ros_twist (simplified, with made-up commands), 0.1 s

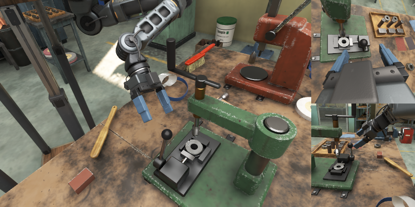R 391 -578 1031, 9 -76 -64, -81 -43 40, 94. Camera 262 -960 1427, 23 71 -66, 93 -37 -7

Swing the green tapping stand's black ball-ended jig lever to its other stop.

finished: true
